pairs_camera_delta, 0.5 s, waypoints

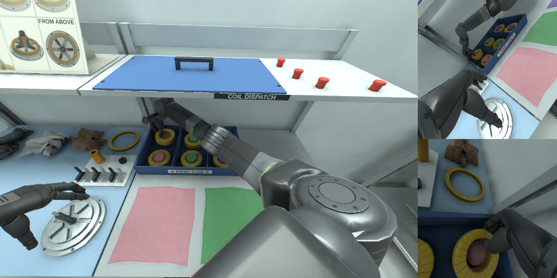R -277 -38 779, 4 72 69, -82 -37 44, 16, tips 15 30 125, 22 60 126, 4 62 125, -12 57 122, -27 58 109. L -366 193 343, -2 70 71, -39 65 -65, 96, tips 15 12 123, 21 -106 124, 4 -106 125, -13 -107 122, -28 -104 102. Base. Head -35 44. Camera 591, 2 -70 -71

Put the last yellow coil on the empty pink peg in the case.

R: position x=+1 y=+1 z=+0 grip=+1 thumb thumb_x=+0 thumb_y=-1 thumb_z=+0 index index_x=+0 index_y=+1 index_z=+0 middle middle_x=+0 middle_y=+1 middle_z=+0 ring ring_x=+0 ring_y=+1 ring_z=+0 little little_x=+0 little_y=+1 little_z=+0 | L: position x=+0 y=+0 z=+0 | base forward=+0 left=+0 turn_left=+0.0
